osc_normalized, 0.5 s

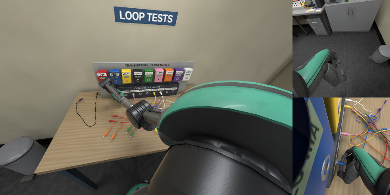R 623 -424 34, 55 -12 -83, -73 -55 -40, 1, tips 17 35 106, 19 57 108, 6 45 62, -10 43 56, -22 42 51. L 421 420 175, 37 -26 -89, -25 -95 18, 9, tips 17 -30 107, 18 -65 107, 7 -43 74, -10 -40 66, -21 -39 59. Base. Head -52 37. Camera 87 -68 558, 45 -63 -64, -78 -62 6

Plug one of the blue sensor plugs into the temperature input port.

[0.002, -0.002, 0.003, -0.005, -0.004, 0.000, 1.00, 0.006, 0.049, -0.028, 0.009, -0.045, -0.034, 0.000, 0.000, 0.007, 0.000, 0.000, 0.000, 0.000, 0.000, 0.000, 0.000, 0.000, 0.000, 0.000, 0.000, 0.000, 0.80, 0.000, 0.000, 0.000, 0.000, 0.000, 0.000, 0.000, 0.000, 0.000, 0.000, 0.000, 0.000, 0.000, 0.000, 0.000, 0.000, 0.000, 0.000, 0.000, 0.000]
